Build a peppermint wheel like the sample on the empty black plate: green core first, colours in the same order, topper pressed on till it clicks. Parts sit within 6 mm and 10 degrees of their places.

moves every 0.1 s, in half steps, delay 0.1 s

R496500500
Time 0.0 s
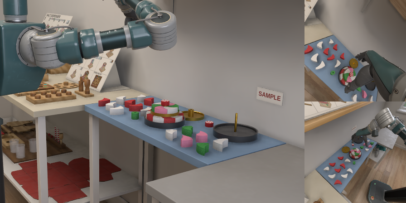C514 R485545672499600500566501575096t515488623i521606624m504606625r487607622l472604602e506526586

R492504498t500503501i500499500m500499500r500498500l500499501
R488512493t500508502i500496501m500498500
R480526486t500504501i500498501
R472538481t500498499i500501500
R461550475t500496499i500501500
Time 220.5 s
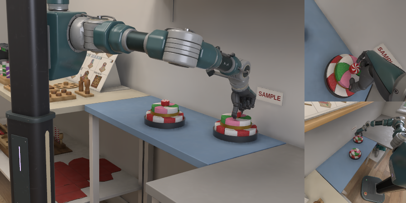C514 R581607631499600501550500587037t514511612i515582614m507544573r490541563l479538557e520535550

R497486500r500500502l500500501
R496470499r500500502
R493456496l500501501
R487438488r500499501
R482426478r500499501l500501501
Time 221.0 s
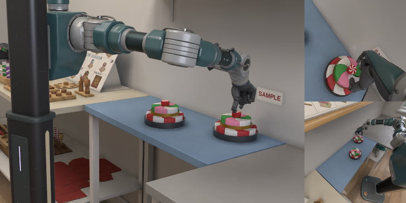C514 R580600631499600501550500587037t515511612i515582614m507544574r490541565l479538558e519535548

R473420467e468510470
R464424459
R461438456
R464456459
R475472469
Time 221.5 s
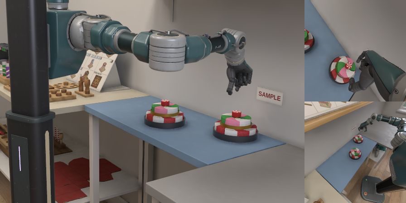C514 R573581621500600501550499587037t515511612i515582614m507544574r490540566l478539559e509536539

R482486481
R491496492
R496498499
hold
hold
hold
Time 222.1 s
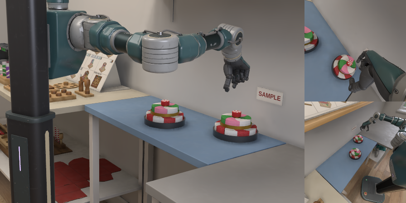C514 R570579617499600501550500587037t515511612i515582614m506544574r490540566l478539559e504536536

hold
hold
R500500503
hold
hold
R497498500
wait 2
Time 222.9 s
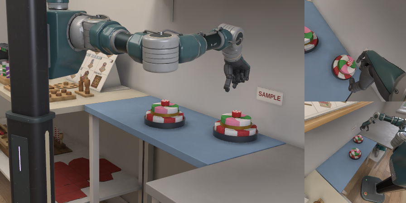C514 R570579617499600501550500587037t515511612i515582614m506544574r490540566l478539559e505536536

hold
hold
hold
hold
hold
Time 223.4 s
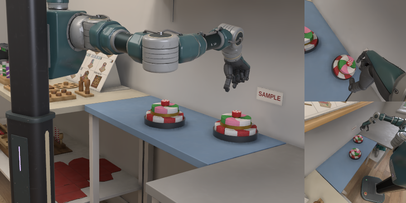C514 R570579617499600501550500587037t515511612i515582614m506544574r490540566l478539559e504536536

done
